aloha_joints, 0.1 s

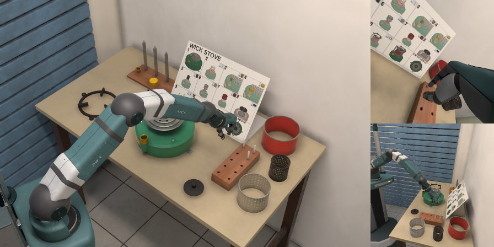R joints -9 51 77 12 0, 763 122 146, 5 1 -100, 99 15 5, 7, tips 16 31 125, 15 63 126, 6 43 74. Torso joints 667. Base. Camera -6 -870 1427, 36 61 -70, 86 -51 0
[-0.151, 0.884, 1.350, 0.209, 0.000, 0.07, 0.016, 0.031, 0.125, 0.015, 0.063, 0.126, 0.006, 0.043, 0.074, 0.667, 0.000, 0.000, 0.000]

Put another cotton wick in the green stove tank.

[-0.086, 0.967, 1.225, 0.240, -0.001, 0.08, 0.016, 0.031, 0.125, 0.015, 0.063, 0.126, 0.006, 0.043, 0.074, 0.667, 0.000, 0.000, 0.000]
